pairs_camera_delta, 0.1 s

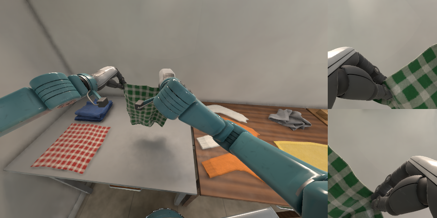R 5 -83 443, 0 21 98, -1 -98 21, 0, tips 15 43 125, 22 52 126, 4 46 125. L -172 -95 458, 22 23 95, -20 96 -19, 0, tips 14 -46 125, 22 -52 126, 5 -52 126. Base. Head -9 43. Camera 1411, 0 -73 -68

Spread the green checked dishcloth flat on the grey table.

R: position x=+1 y=+0 z=+0 rotation rx=+0.0 ry=+0.1 rz=+0.0 grip=+1 thumb thumb_x=+5 thumb_y=+38 thumb_z=-22 index index_x=-4 index_y=-26 index_z=-15 middle middle_x=+2 middle_y=-12 middle_z=-8 | L: position x=-1 y=+0 z=+0 rotation rx=+0.0 ry=+0.1 rz=-0.1 thumb thumb_x=+7 thumb_y=-41 thumb_z=-23 index index_x=-4 index_y=+27 index_z=-14 middle middle_x=+0 middle_y=+16 middle_z=-9 | head pan=+0.1 tilt=+0.0
